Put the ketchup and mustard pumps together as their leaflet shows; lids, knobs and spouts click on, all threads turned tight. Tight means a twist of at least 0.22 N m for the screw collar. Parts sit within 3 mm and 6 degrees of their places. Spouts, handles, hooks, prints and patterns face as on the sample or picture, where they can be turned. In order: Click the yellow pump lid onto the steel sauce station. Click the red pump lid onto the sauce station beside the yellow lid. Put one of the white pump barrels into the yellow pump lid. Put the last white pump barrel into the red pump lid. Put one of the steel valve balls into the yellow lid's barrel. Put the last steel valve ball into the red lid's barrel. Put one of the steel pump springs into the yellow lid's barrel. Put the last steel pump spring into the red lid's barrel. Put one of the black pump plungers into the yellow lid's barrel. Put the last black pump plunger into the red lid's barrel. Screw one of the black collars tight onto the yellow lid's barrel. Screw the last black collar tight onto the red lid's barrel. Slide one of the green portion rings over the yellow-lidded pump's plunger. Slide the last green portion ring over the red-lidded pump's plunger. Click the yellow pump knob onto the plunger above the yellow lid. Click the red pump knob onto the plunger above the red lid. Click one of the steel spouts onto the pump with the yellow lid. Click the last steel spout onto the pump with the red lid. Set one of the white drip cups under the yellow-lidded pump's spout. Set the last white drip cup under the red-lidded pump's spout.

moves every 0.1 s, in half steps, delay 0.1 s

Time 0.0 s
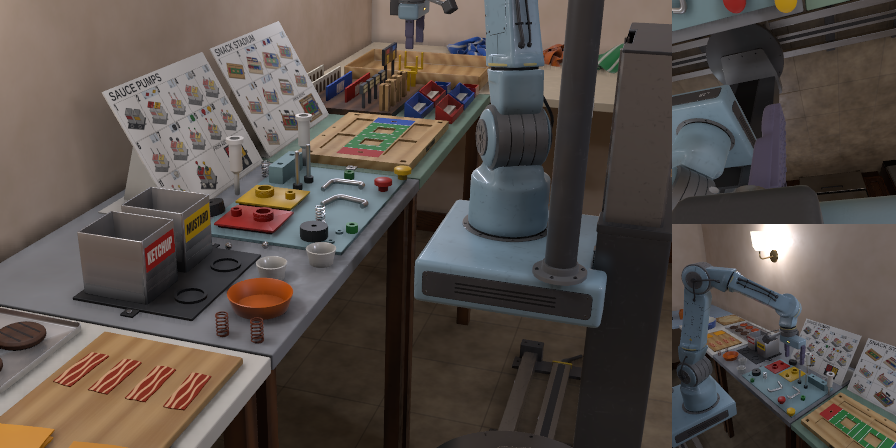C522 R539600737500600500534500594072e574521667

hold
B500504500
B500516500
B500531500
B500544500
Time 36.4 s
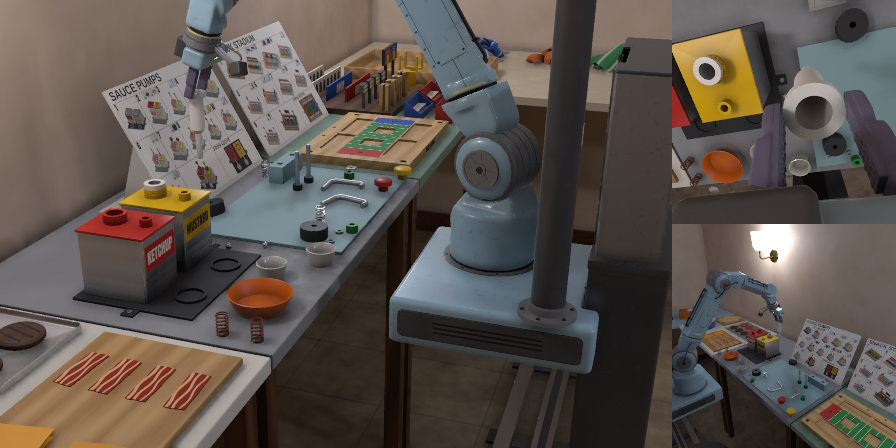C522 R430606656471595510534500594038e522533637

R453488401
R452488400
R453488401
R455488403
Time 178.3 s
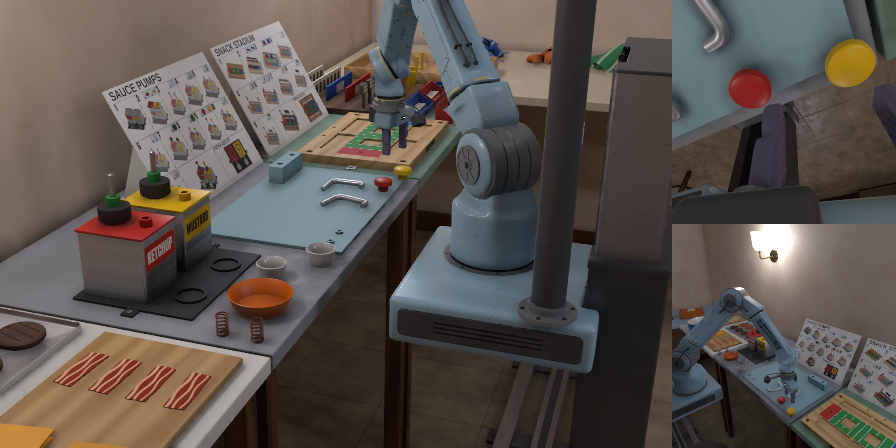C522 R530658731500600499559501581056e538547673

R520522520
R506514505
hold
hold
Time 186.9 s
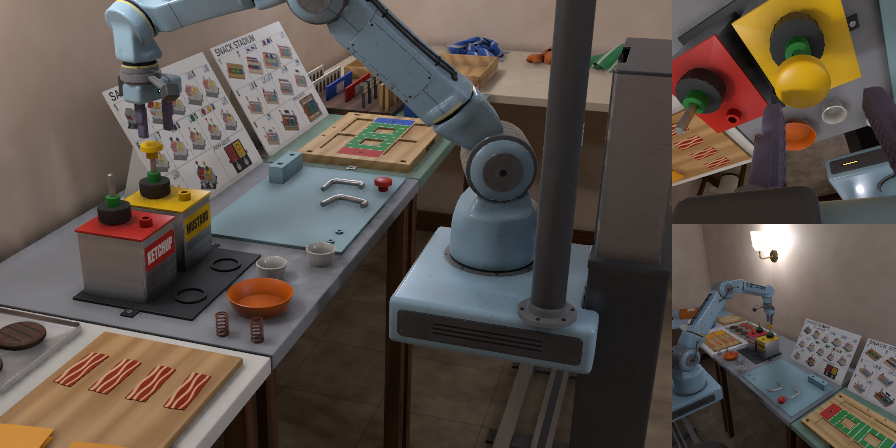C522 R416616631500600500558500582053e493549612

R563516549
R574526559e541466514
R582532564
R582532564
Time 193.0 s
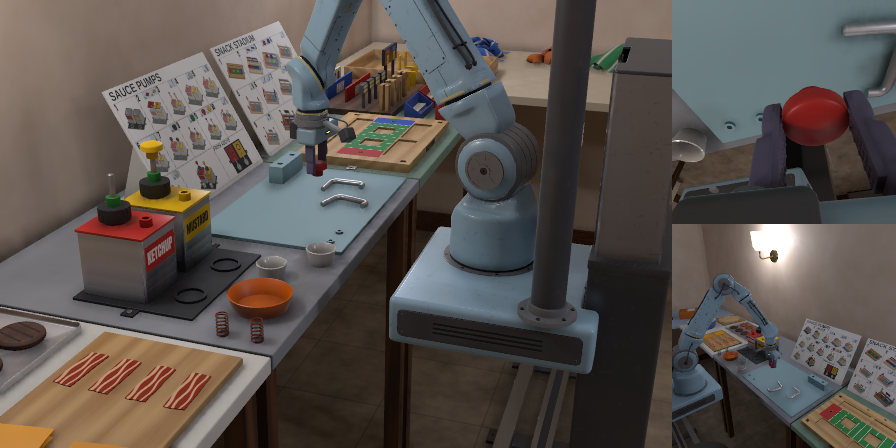C522 R485650679500600500545500589037e518536638

R422462425500488500500
R425464424500490500500
R425464427500490500500
R424464426499490502500
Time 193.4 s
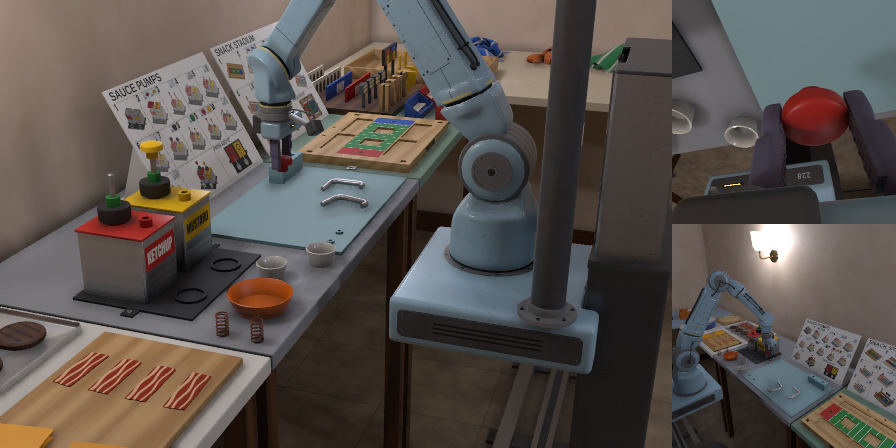C522 R469642662500600500537500593037e516534626

R425464424499490502500
R427464426500490500500
R424464426500488500500
R424464426500488500500
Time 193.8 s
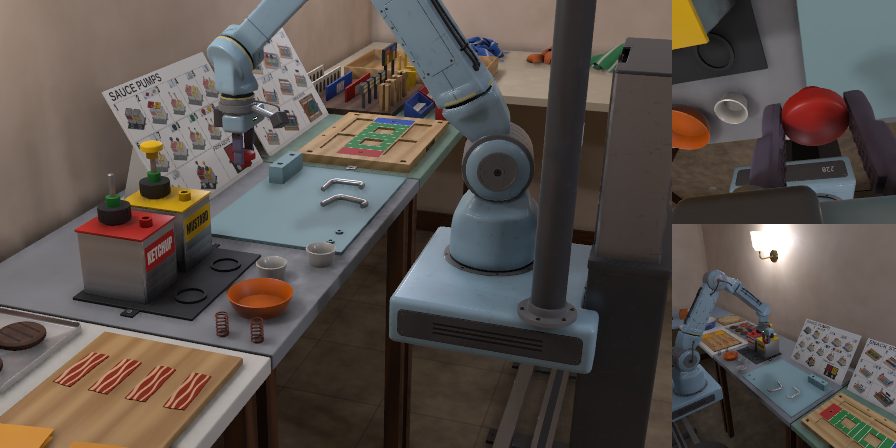C522 R452634646500600500530500595037e513534618

R425464427500490500500
R424464423500490500500
R424464423500490500500
R425464427499490502500
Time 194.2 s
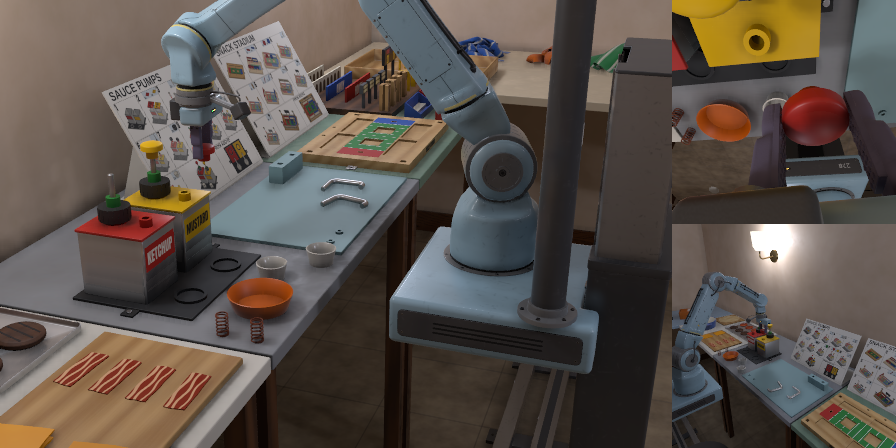C522 R436626629500600500522500598037e507538611

R424462426499490502500
R424464426500490500500
R427466426500490500500
R428466427500492500500
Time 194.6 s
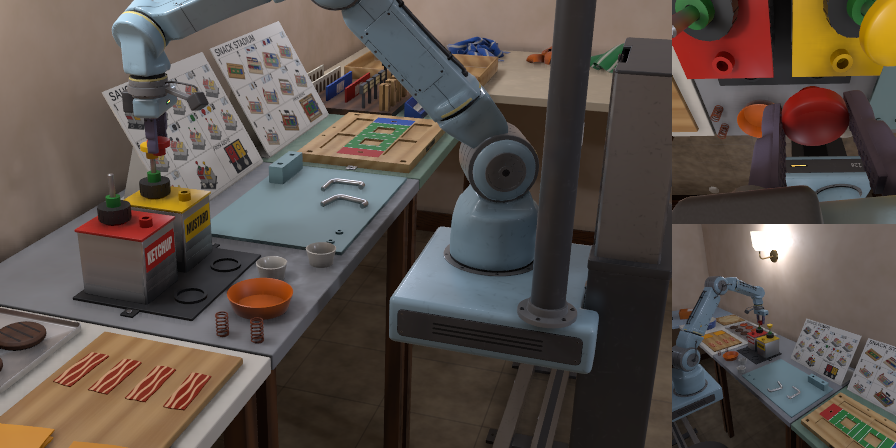C522 R420618613500600500514500599037e498544605

R437480438499494502500
R451502452499496502500
R470520471
R486530488
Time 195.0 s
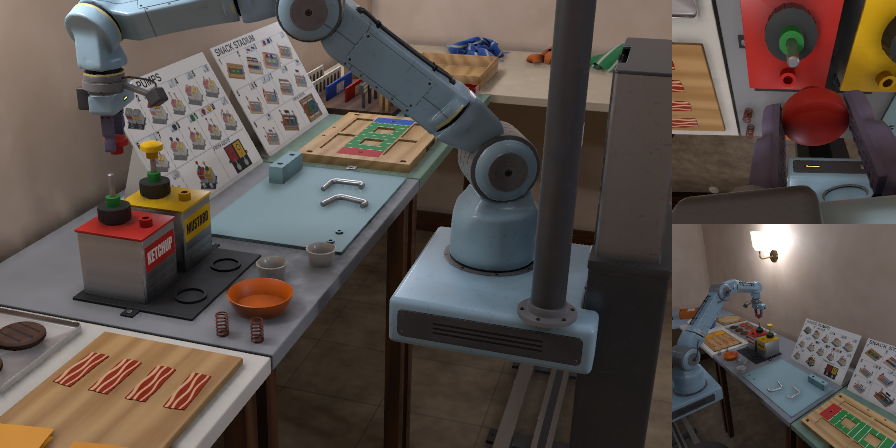C522 R406614599500600500509500600037e488555600

R497526497
R500514500
hold
hold
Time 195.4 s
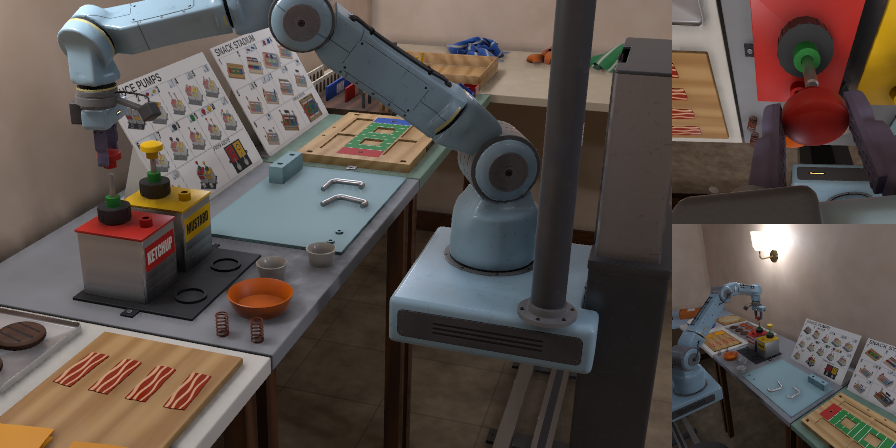C522 R405619598500600500509500600037e486558599

hold
R499510504
R498520506
R497526503
R499524502
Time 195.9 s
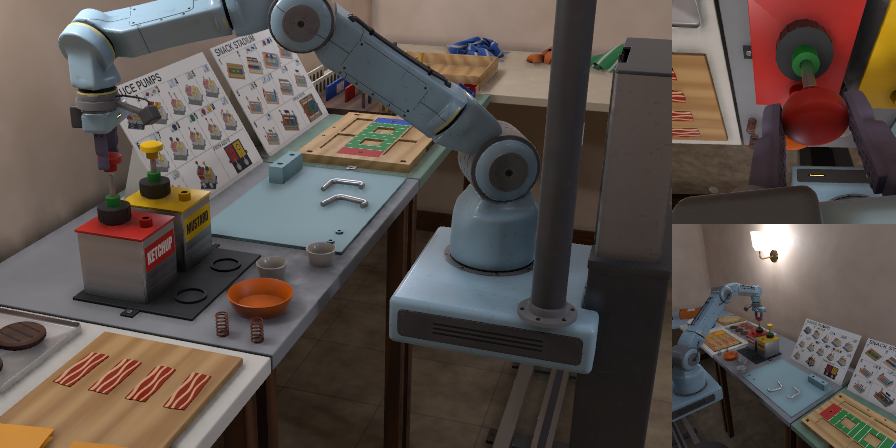C522 R405621598500600500509500600037e486558599

R500522500
R500518500
R500518500
R500524500
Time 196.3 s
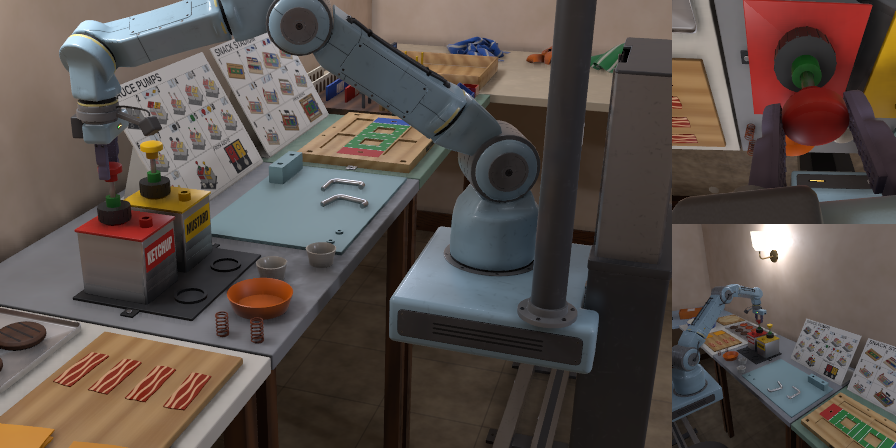C522 R404625598499600500509500600037e485559599

R500530500
R500536500
hold
hold
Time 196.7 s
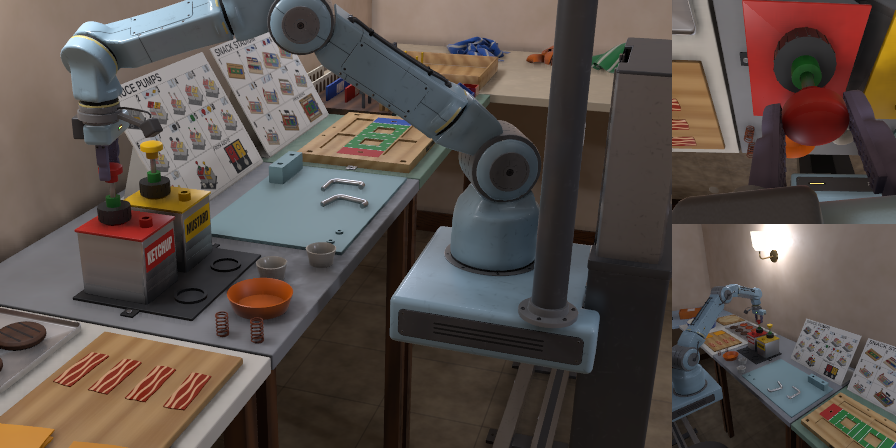C522 R405626598498600501509499600037e485559599

R498518499
R498504499497500497512
R500500500
hold
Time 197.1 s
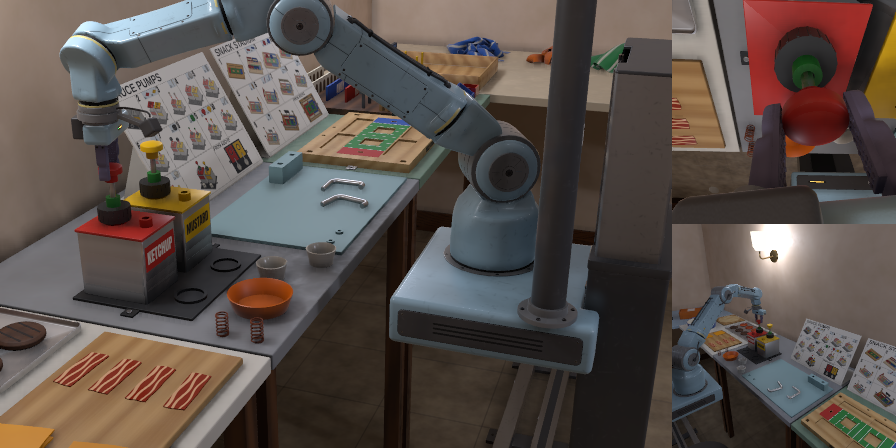C522 R404625598500600500509500600037e485559599

hold
hold
hold
hold
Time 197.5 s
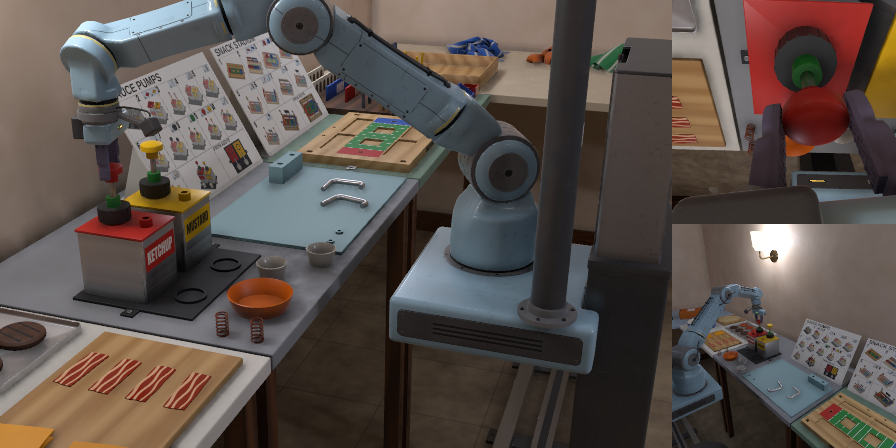C522 R405625598500600500509500600040e485559599

hold
R500498500
R500484497
R504472495
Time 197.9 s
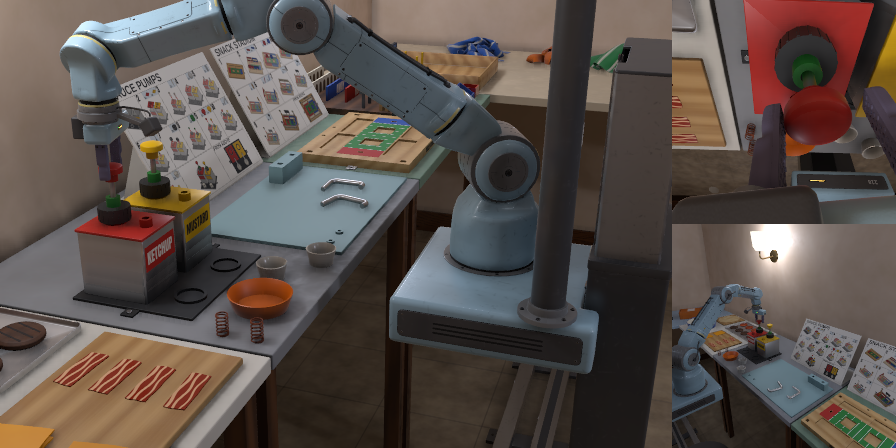C522 R405625598500600500509500600050e485559599

R520472489500498500500
R537482487
R547492501499496502500e542452494
R550502522497492503500
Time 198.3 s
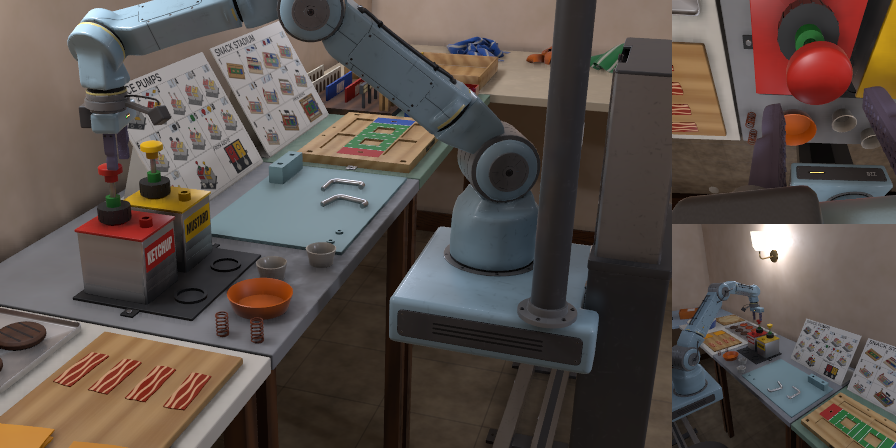C522 R410620596499600499508501600050e490554598

R552512550498488506500
R552520571495482509478
R554526584494478510500
R556528588494476510500
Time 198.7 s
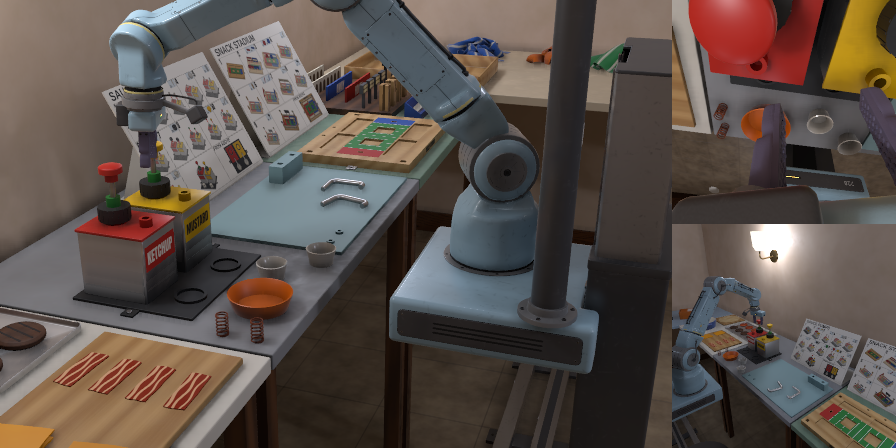C522 R421623608494600496497504600043e499543604

R556528588494474510500
R555530590492474512500
R555528590492476512500
R555528590492476512500
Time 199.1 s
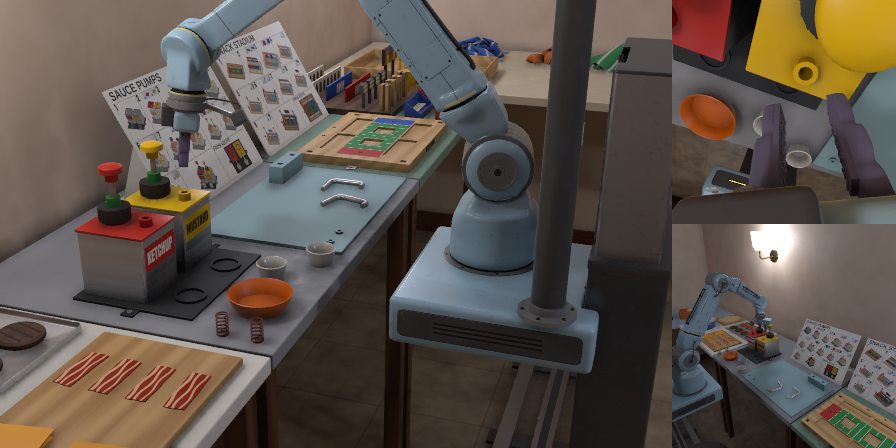C522 R433630628487598488478508597028e508537617

R555528590492474512500
R555528590492474512500
R556528588492474512500
R557530590492476512500
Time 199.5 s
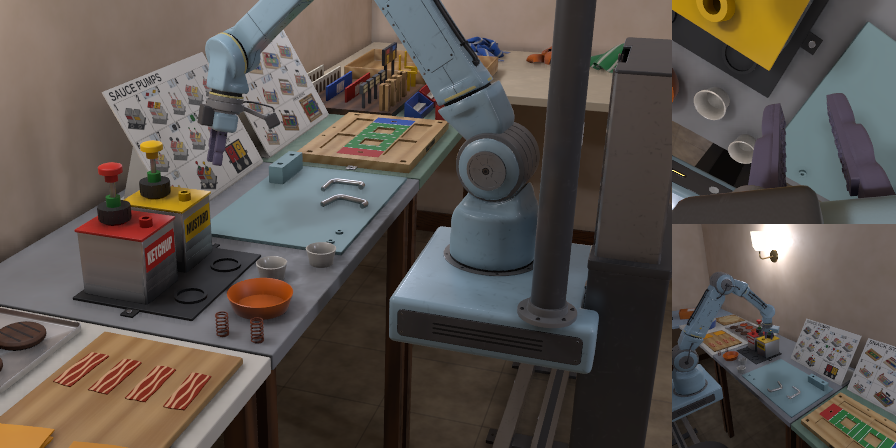C522 R445636647481596480459511591028e515536633

R557530590492476512500
R556528591492474512500
R557526590492474512500
R557528590494474513500
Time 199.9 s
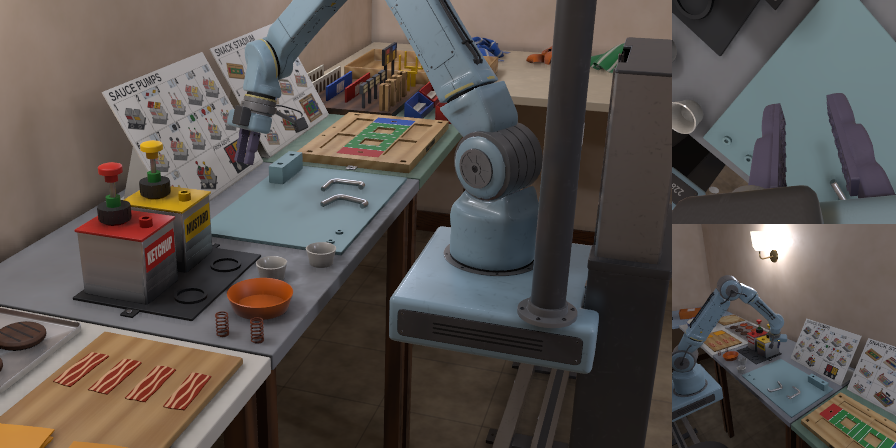C522 R457642667478593470442512581028e522539651

R559528591494474513500
R556528588492476512500
R558528592492476512500
R559528591492474512500
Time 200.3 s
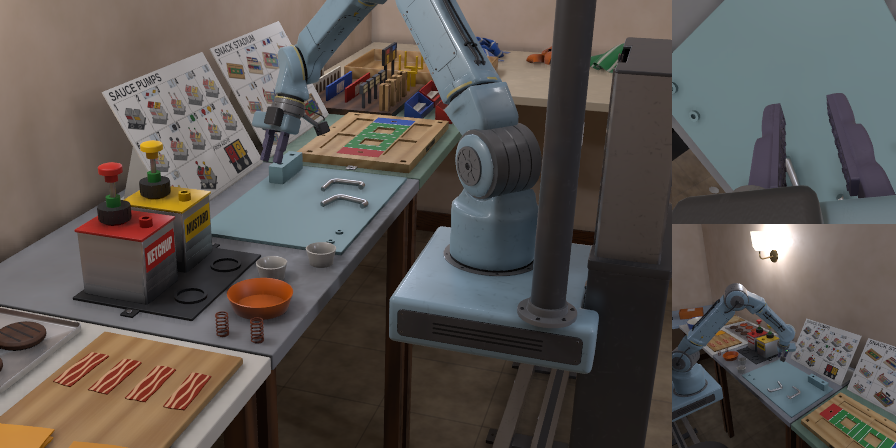C522 R470648686475589461427509567028e531547668

R557528590492474512500
R557528590492476512500
R557528590492476512500e530562560
R559528591494474510500
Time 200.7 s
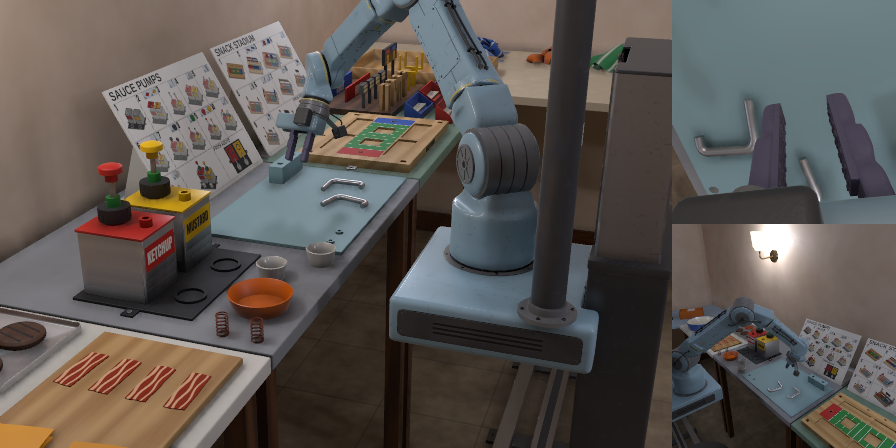C522 R482654706476584451415506552028e540558684

R557528590494476510500
R557528587494480510500
R551528579496486507500
R540528564497490503500e524572537
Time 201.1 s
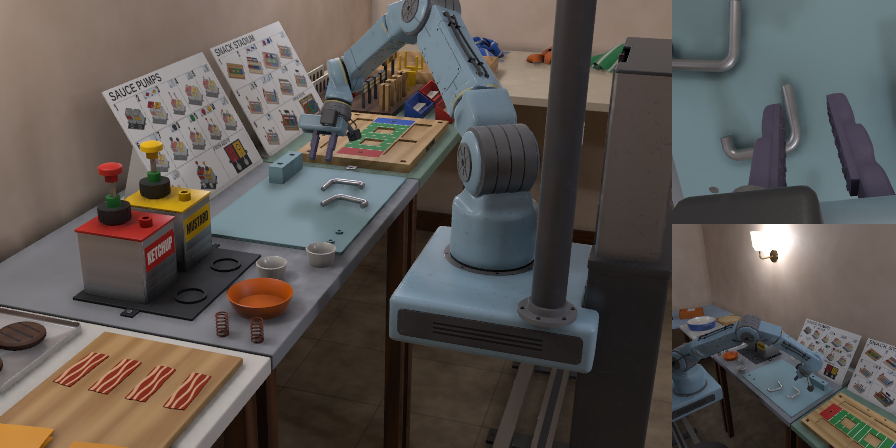C522 R494660725478580444407501537028e546574696

R524524534
R509522511
R498512499
hold
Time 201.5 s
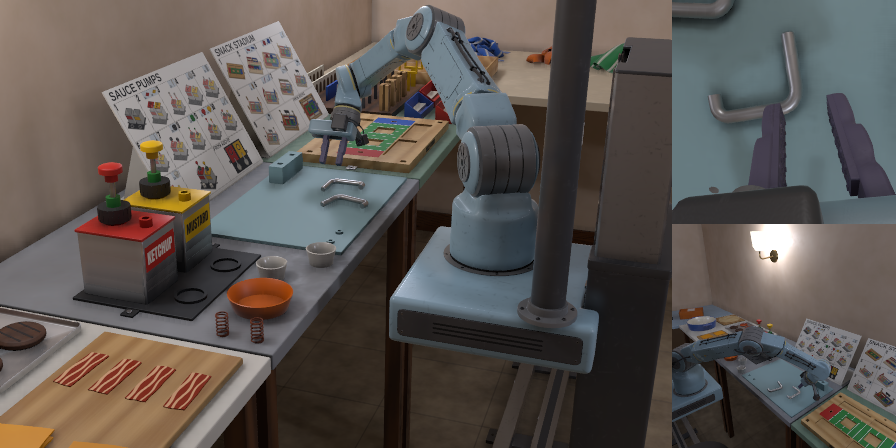C522 R499665732479579442406500534028e549585701

hold
R500500500
R498502499
R497510492499500502500
R493522483
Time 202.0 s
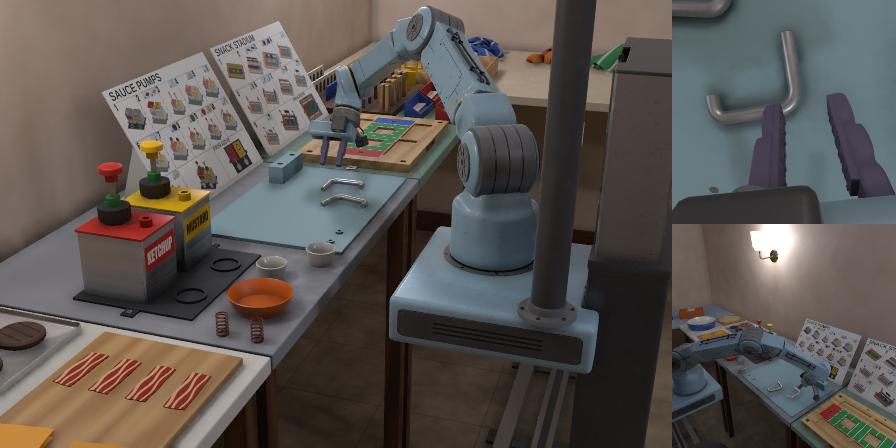C522 R498665731479579442406500534028e549585701

R490534478
R488538474
R488532477
R493520486500500500473
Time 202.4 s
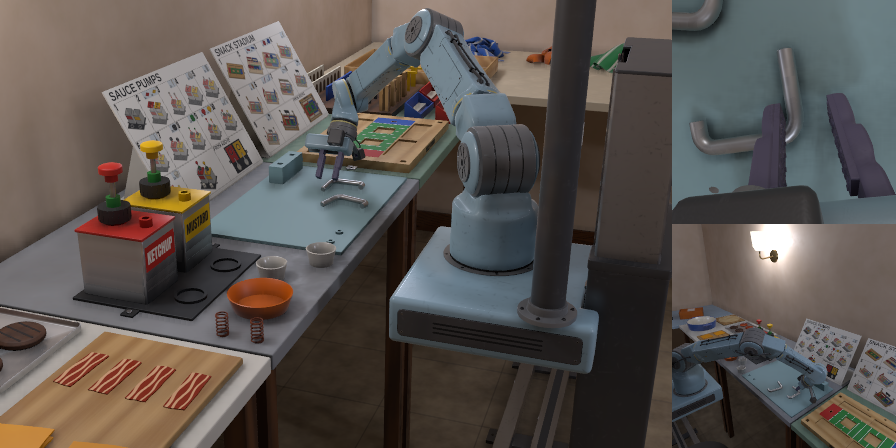C522 R496672726479578442406500534028e548587701

R497510492
hold
R500500500
hold
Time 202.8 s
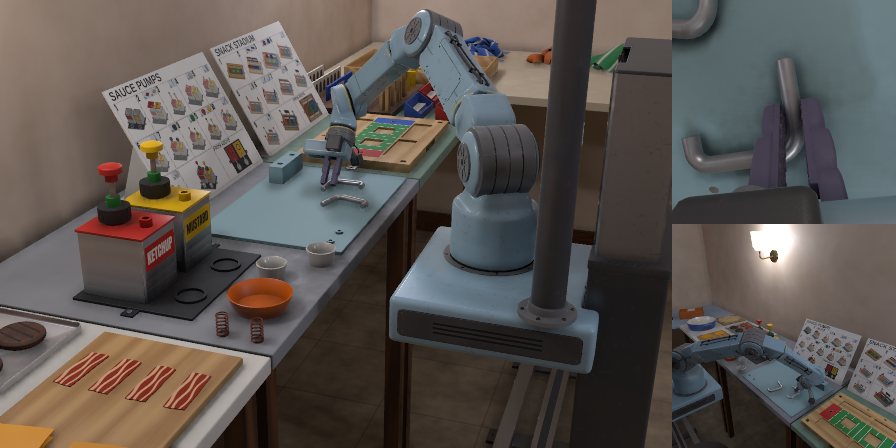C522 R496674725479579442406500534011e548587702

hold
R500498500
R498484496
R492468485503500500500
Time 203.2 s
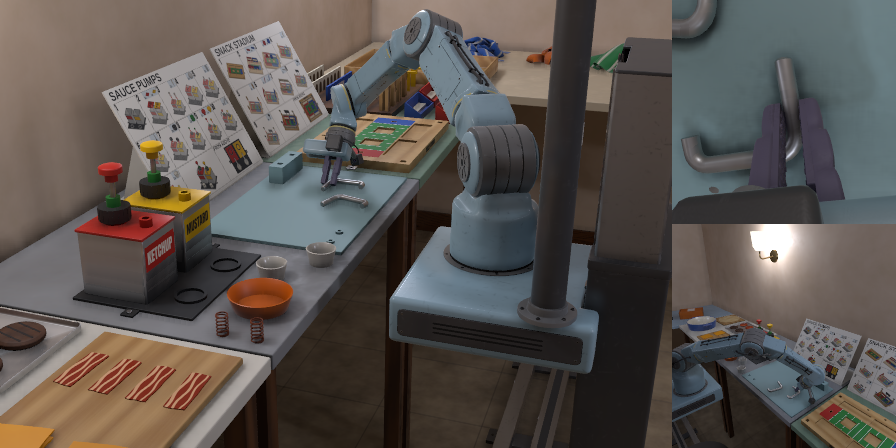C522 R495674725479579442406500534010e548587702

R476460463510500498500
R460460439518498494500
R449458424528498490500
R446460419535500488500
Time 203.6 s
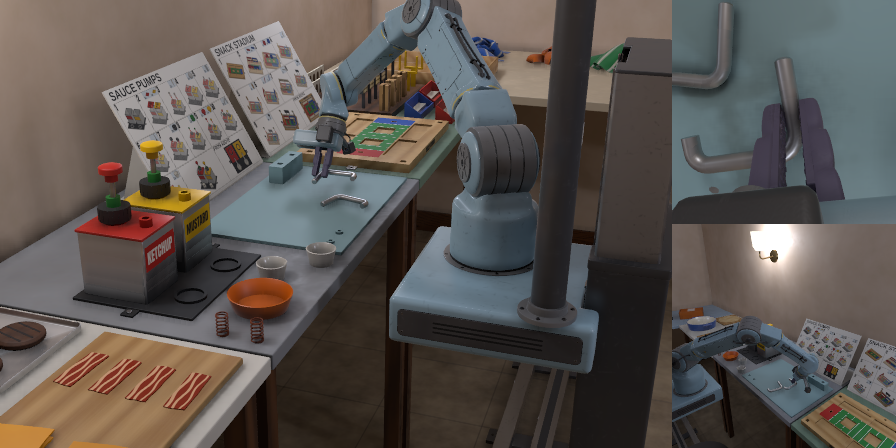C522 R489666715482584450406499533010e546575696

R446462419537500485500
R446460419539500486500
R443458419539500486500
R446458422539500486500
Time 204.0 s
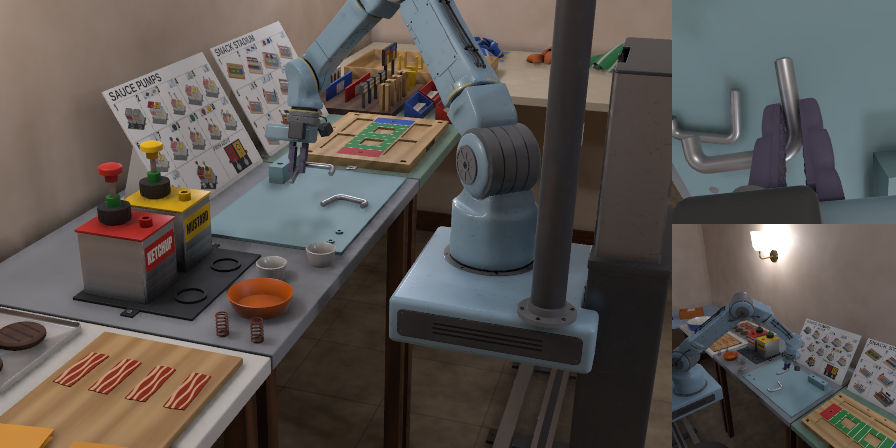C522 R478657698491596475406500533010e535555678

R445458420539500486500
R448458420539500486500e447456396
R448458423536500486500e455466405
R448458426536502486500e455476405
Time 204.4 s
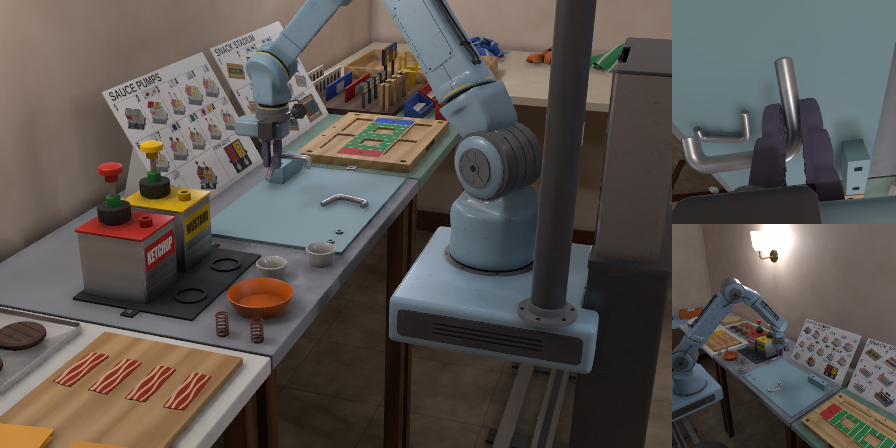C522 R466648680501600503406500533010e522542655

R449460427536502486500
R449458424537500487500
R448456423537500487500
R445454420539502486500
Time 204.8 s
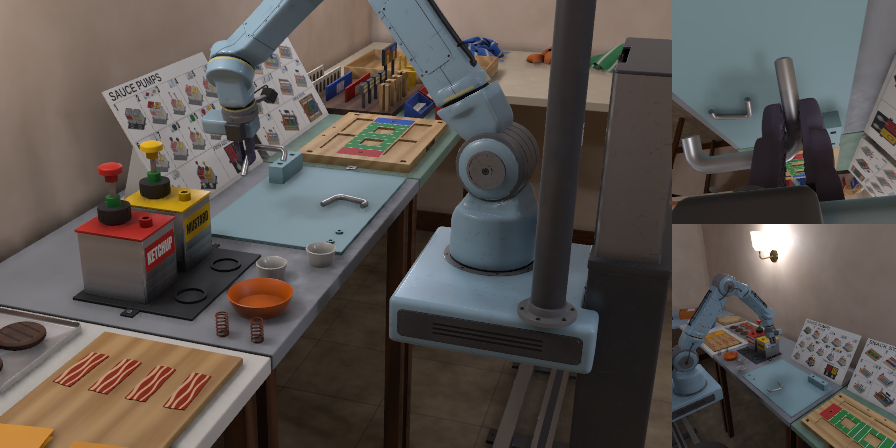C522 R455639664510595530406500533010e513538634

R445454417537502485500
R446456416537500485500
R447454417539500486500
R446456419536500486500
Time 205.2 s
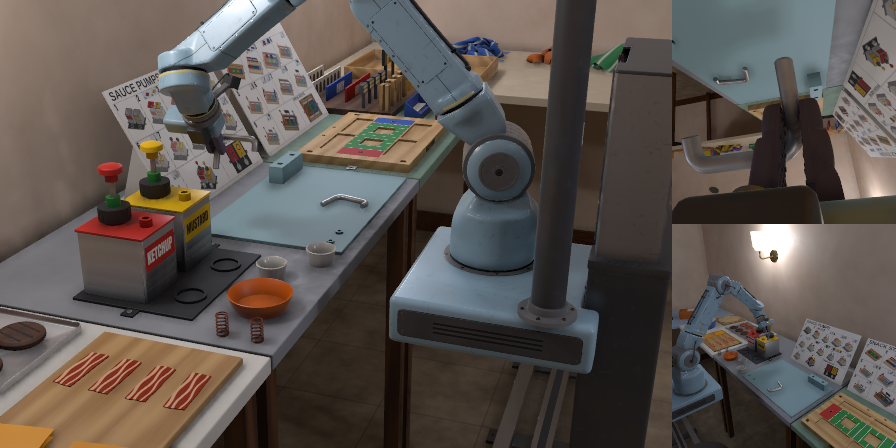C522 R444629646520581555406500534010e503541616

R452468427532500488500
R459484438525500490500
R468508454517500493500
R479530469510500495500
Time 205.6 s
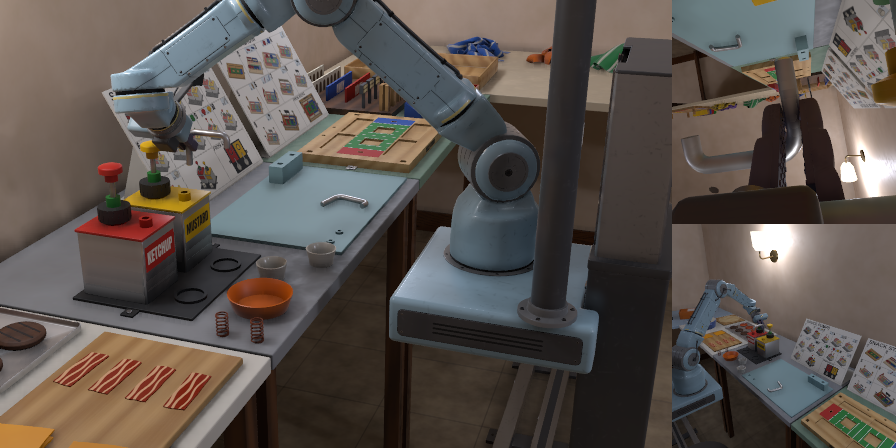C522 R434623631525565571406500534010e494549600

R489542485505500497500
R495542493
R498530499
R500512500500500500500
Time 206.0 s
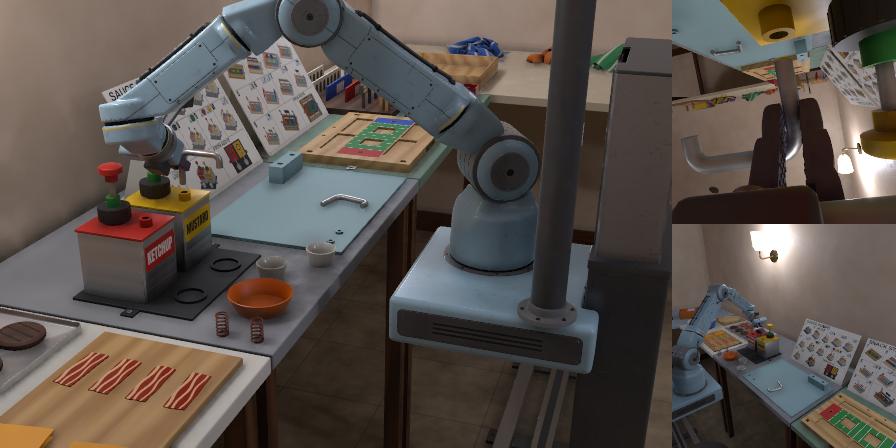C522 R432631628526562574406500534010e488556595

hold
hold
R500508503
R502518504
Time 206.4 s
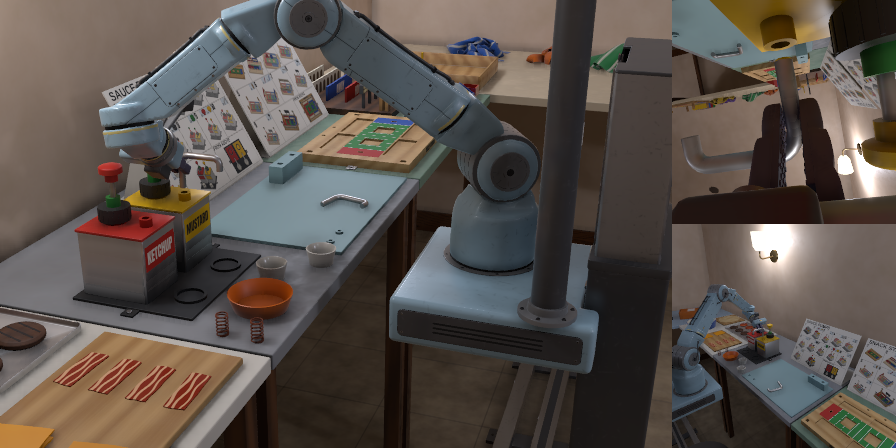C522 R432632628526562574406500534010e488556595

R503524503
R502524501
R500520500
R500518500
